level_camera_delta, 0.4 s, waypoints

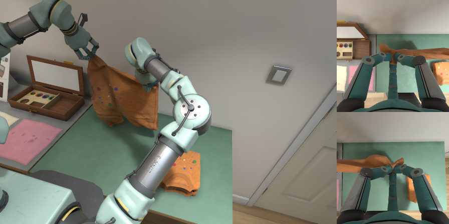R -34 450 730, 15 82 55, 73 29 -62, 2, tips 0 -10 144, 8 4 143, -8 4 144. L -302 367 800, 14 82 55, 94 -29 18, 3, tips 0 10 144, 9 -4 144, -8 -4 144. Base. Camera 819, 6 63 77, 100 -10 0

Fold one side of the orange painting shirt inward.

R493530474498500501498t500510495i488493492m514493491 L494529473499500500497t500490495i487507492m513507491 B500500500
